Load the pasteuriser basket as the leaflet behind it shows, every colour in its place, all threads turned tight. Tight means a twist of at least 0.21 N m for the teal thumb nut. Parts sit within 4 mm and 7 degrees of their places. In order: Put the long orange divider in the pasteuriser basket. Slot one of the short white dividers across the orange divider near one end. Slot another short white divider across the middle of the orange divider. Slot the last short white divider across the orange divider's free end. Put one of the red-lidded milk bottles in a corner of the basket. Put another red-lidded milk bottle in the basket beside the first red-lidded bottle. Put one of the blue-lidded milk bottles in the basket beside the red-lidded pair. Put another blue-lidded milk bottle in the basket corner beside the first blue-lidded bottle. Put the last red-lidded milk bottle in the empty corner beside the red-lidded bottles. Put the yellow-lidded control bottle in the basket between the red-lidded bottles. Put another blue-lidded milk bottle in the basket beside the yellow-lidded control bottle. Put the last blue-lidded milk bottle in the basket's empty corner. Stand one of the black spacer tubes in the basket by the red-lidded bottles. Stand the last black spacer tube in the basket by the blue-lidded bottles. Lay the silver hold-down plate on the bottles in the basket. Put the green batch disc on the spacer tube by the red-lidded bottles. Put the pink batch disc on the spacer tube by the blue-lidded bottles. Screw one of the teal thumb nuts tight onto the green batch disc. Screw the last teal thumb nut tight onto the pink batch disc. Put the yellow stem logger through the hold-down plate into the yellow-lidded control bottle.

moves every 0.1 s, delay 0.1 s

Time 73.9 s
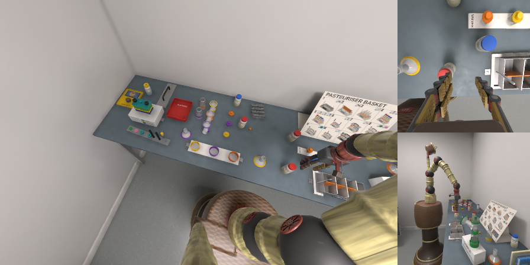C562 R642686305501600500596499472052e585540262

R480507505
R491504502
hold
hold
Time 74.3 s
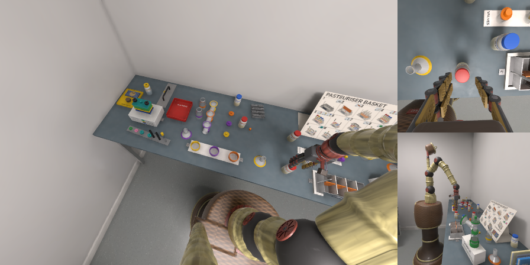C562 R633689308501600500596499472052e582540263

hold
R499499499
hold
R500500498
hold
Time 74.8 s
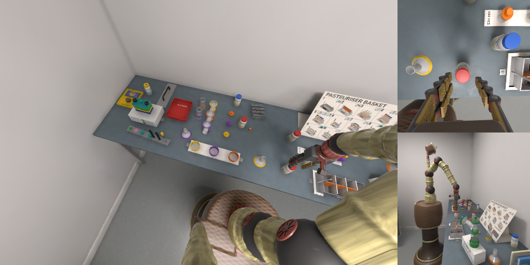C562 R633690308500600500596500472052e582540263

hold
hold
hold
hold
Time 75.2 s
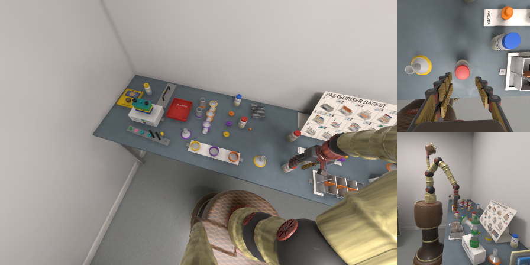C562 R633690307500600500596500472052e582540263

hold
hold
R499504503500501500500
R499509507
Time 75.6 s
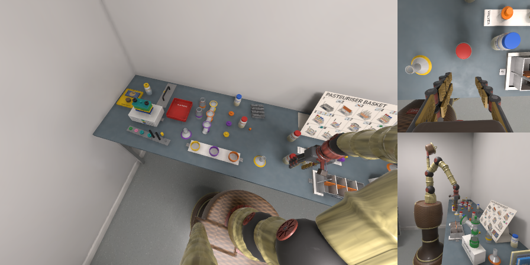C562 R633690308500600500596500471052e582540263

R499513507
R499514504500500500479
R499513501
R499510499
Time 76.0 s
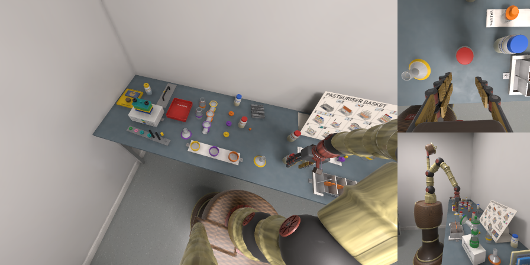C562 R633696310500600500596500471052e585543267

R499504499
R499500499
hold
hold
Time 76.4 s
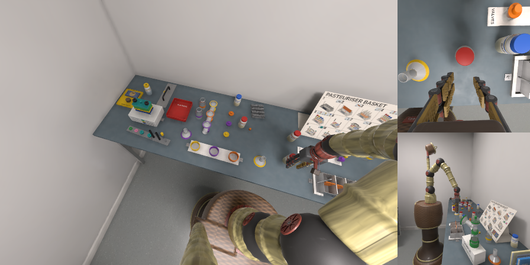C562 R633698310500600500596500471039e587545268

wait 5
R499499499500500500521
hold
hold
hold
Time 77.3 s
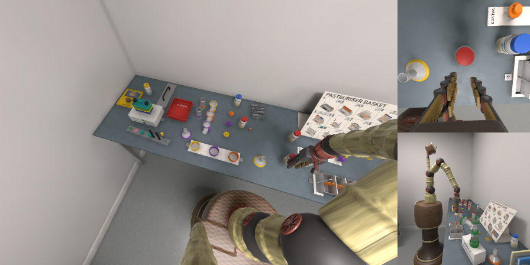C562 R633698310500600500596500471031e587545268

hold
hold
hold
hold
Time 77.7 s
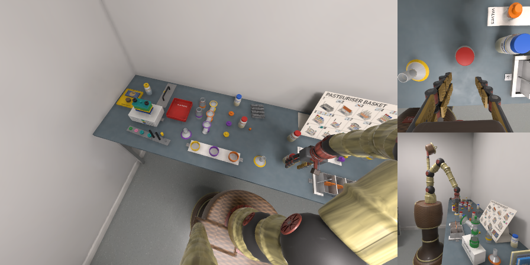C562 R633698310500600500596500471052e587545268

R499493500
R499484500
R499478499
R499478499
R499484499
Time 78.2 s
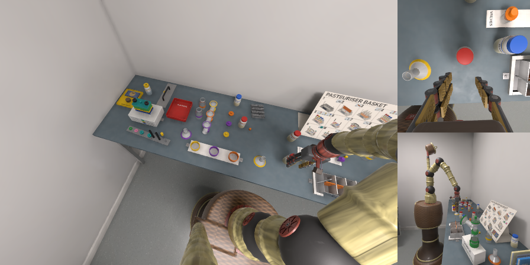C562 R633694310500600500596500471052e584542266

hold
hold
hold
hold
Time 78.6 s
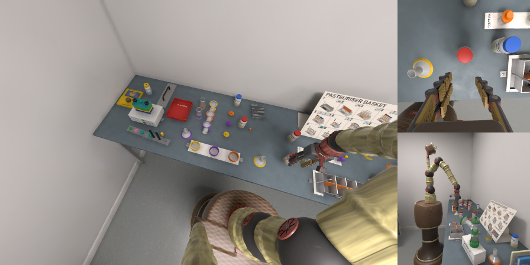C562 R633690310500600500596500471052e582541265

R502498507
R506498516500501500500
R510498524
R511499526500502500500
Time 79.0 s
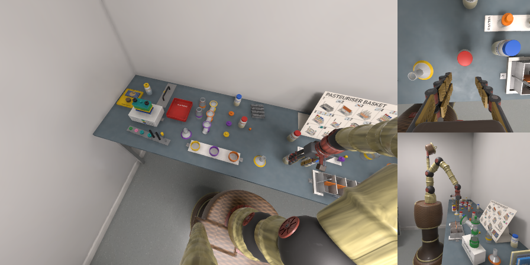C562 R634690314500600500595500470052e584542267

R509498522
R505498515
R502498507
hold
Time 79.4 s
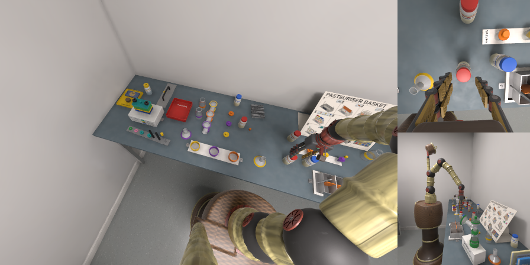C562 R638690322500600499595500468052e587544271

hold
hold
R499508499
R499517499501500499479
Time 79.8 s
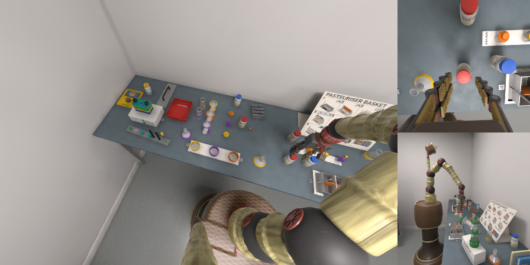C562 R638690323500600500595500468052e587544272

R499521499
R499517499
R499509499
R499502499
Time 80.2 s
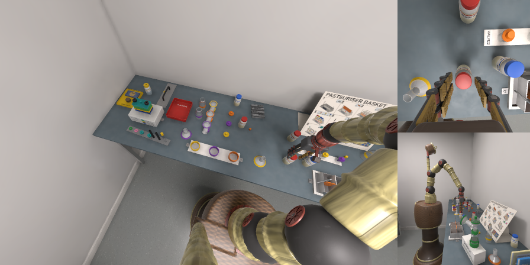C562 R638697323500600500595500468046e590548275

hold
hold
hold
R499498500500501500495
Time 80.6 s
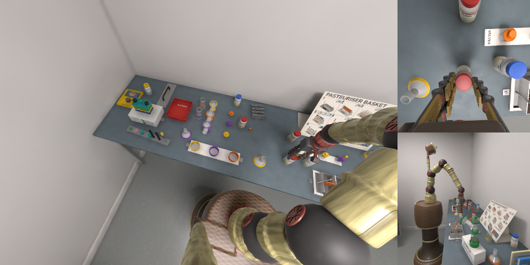C562 R638698323501600501595500468035e590548275

hold
R499498499500500500500
hold
hold
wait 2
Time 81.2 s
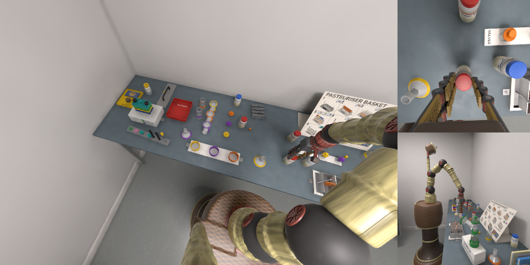C562 R638698323500600500595500468035e590548275

R499497500
hold
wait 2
R499485499
R499471499
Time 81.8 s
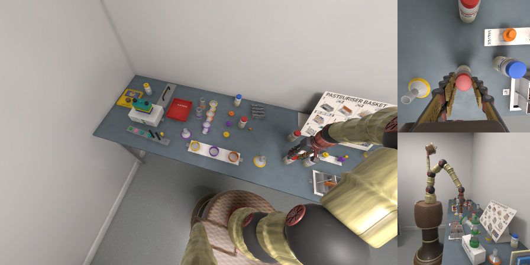C562 R638698323500600500595500468035e590548275

R501454498
R503446496
R513443491
R523449485499502501500
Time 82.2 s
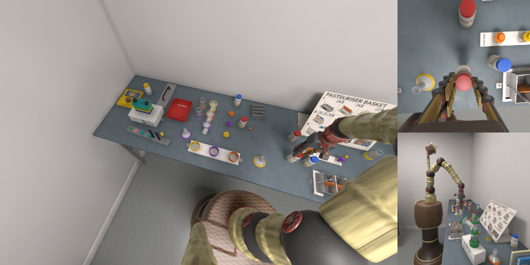C562 R639683322501600501595500468035e584541268

R535461478
R544473473499503500500
R549484469500503499500
R550489468500503499500
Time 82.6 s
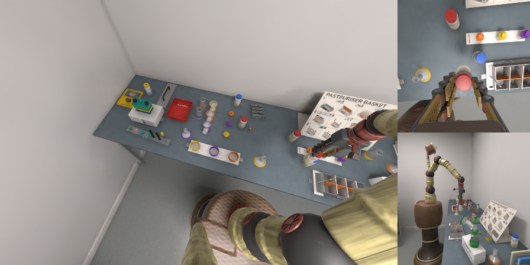C562 R652666315499600500594501466035e584537262

R549493468499503499500
R549495469499503499500
R546504470499503499500
R541514473500503499500
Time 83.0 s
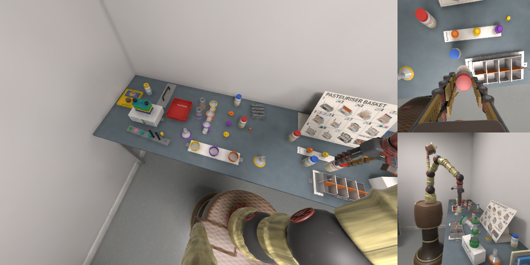C562 R672664302499600500592501462035e593540259

R526529482
R511538492
R500535498
R497524500
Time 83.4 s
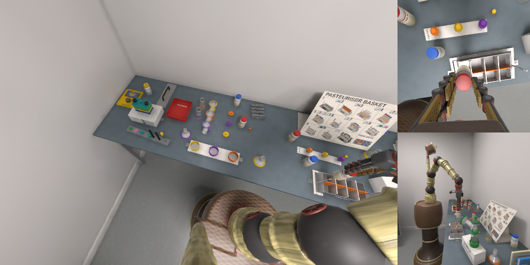C562 R684675295499600500591501459035e604546260

R497511500
hold
hold
hold
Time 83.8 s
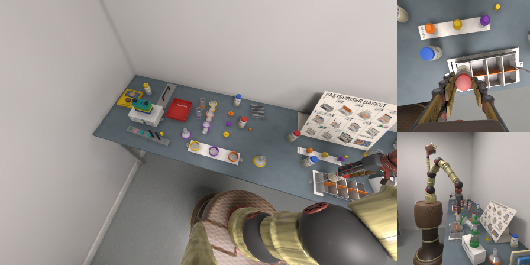C562 R684681295500600500591500459035e606549261

R499501499
R499504499499501500500
R499510499
R499514500
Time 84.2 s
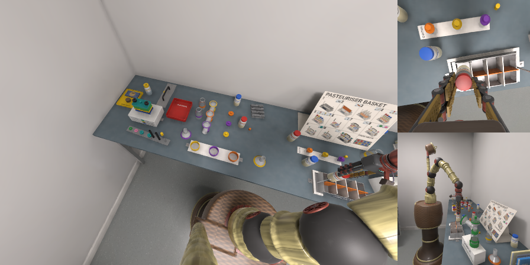C562 R684683295500600500591500459035e607549261

R499517499
R499518499
R498519499
R498519499
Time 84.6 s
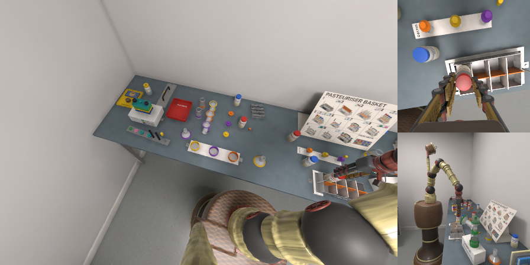C562 R684690295500600499591500459035e610553263

R499515500
R499510500
R498504499
hold
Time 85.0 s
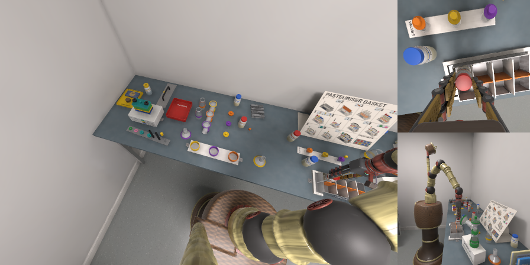C562 R684697295500600499591500458035e613556264

hold
hold
R499498500500500500510
hold
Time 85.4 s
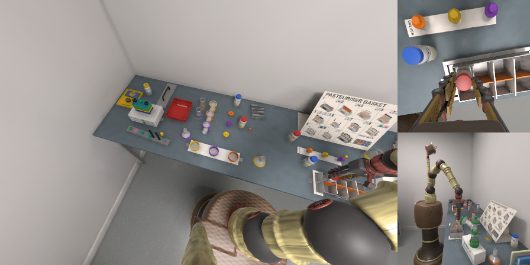C562 R684698295500600499591500459035e614556264

hold
hold
hold
R499499499
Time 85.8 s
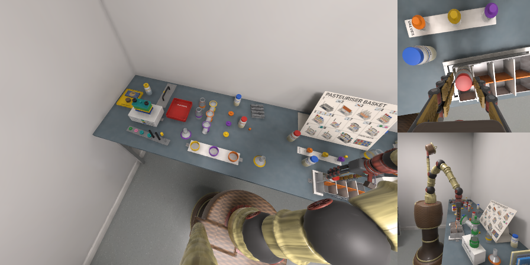C562 R684698295500600499591500459046e614556264

hold
hold
hold
R498487499
R498475501
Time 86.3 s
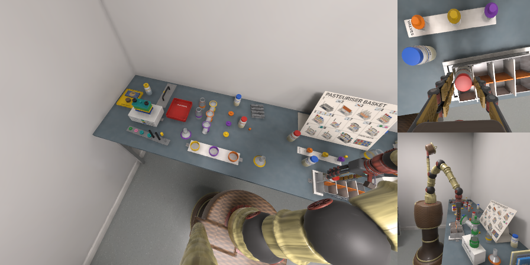C562 R684698295500600499591500459045e613556264

R495464509
R490463519501499500506
R484474533
R480489543
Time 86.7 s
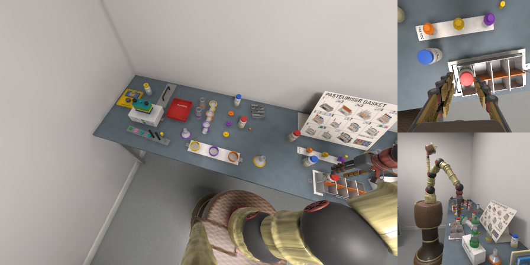C562 R682686299500600500591500459045e608551264

R478501549
R478502550
R477502549
R477502548
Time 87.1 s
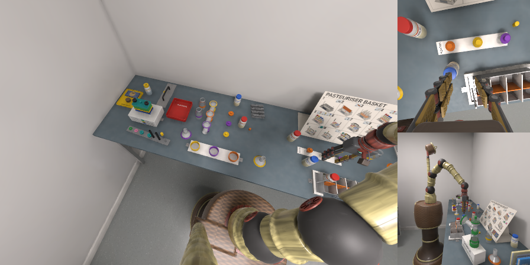C562 R674684317500600500591500459051e604551272

R477503548
R477502548
R477503548
R478503547
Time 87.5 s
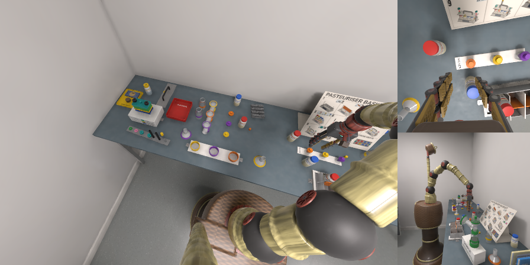C562 R666686337500600499591500459051e602554281

R480503543
R482501537
R487503525
R492504515
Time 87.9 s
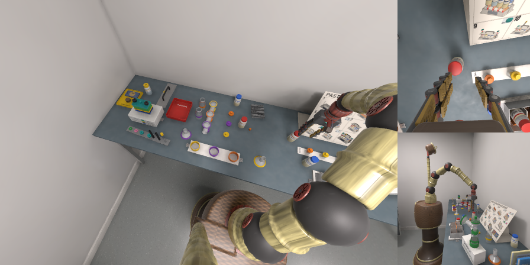C562 R658688355500600499591500459051e600558290

R496504505
hold
hold
R499498499
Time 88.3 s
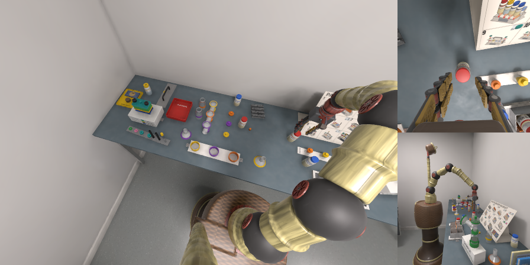C562 R656690359500600500591500459051e600560293

R499499500
R499504501
R499510502500501500500
R498514502
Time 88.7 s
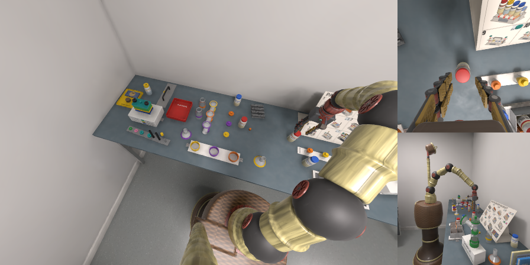C562 R656690360500600500591500459051e600560293

R499514501500500499479
R499511500500500499500
R499508499
R498504499
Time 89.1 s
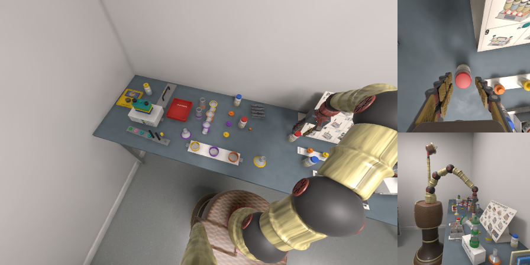C562 R656697360500600500591500459051e601563296

hold
hold
hold
hold
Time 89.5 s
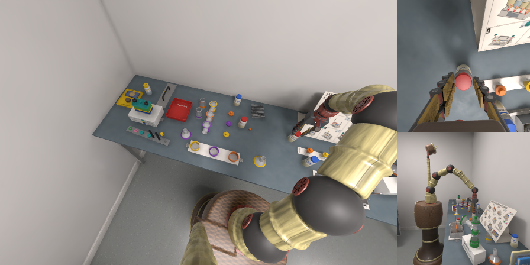C562 R656698360500600500591500458036e602564296

hold
R499486499
R499472499
R501455497
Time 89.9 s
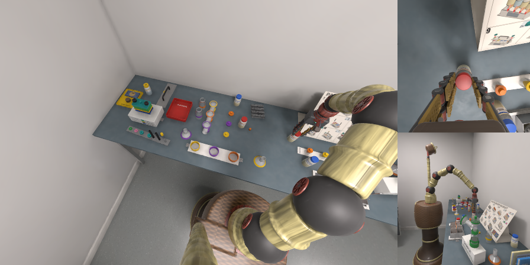C562 R656697360500600500591500458035e601563296

R502447492500502500500
R508445483500506500500
R514452473500510501500
R521465463500514501500
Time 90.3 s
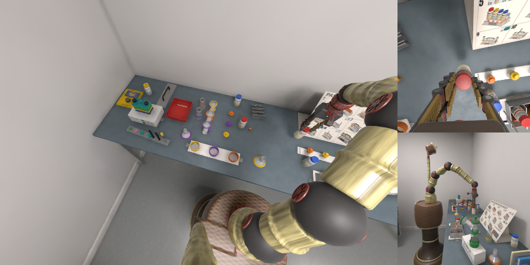C562 R658675356501600500589500454035e597552286

R526478455499517500500
R528489450499519500500
R528495449499519500500
R528498449500519500500
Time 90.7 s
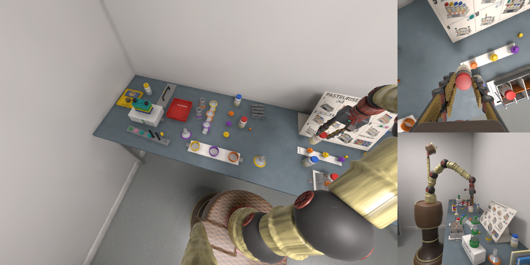C562 R668668341500600500577500437035e598548278

R527498449499519499500
R527498449499519499500
R528498450499519499500
R528498450500519500500
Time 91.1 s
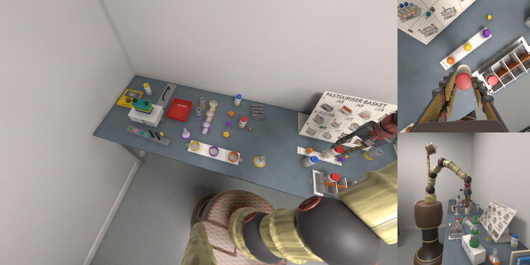C562 R679668320500600500557500418035e602547270

R528498450500519500500
R528499450499519500500
R526502452499518499500
R518516467499512499500
